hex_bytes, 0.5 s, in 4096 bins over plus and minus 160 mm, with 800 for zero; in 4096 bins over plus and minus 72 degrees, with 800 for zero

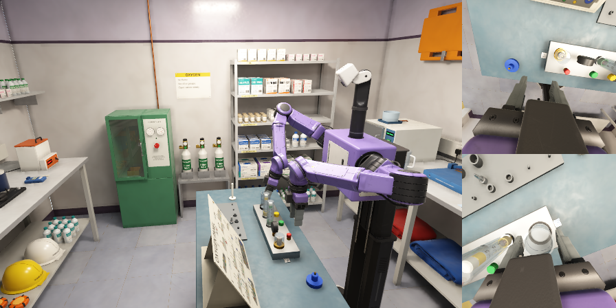R 181 689 1326, -30 95 4, 14 0 99, 66. L 245 579 929, -1 100 0, -9 0 100, 48. Base. Camera 792, 0 32 95, 100 1 0

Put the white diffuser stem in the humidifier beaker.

8E98195AB7FF7E87EA4D98008008008008008007DC800800800
